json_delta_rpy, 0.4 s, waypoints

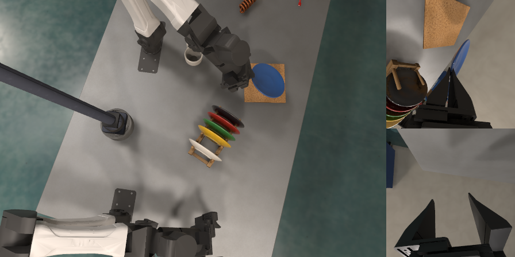R 359 -301 101, 88 3 -47, -17 95 -26, 75. L 397 186 138, 69 -21 -70, 73 22 65, 4. Camera 270 -158 950, -3 19 -98, 99 14 0

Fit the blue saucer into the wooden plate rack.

{"left": {"position": {"x": -50.7, "y": -84.9, "z": 93.4}, "rotation": {"roll": -19.7, "pitch": 15.2, "yaw": 7.0}, "grip": 0.00}}
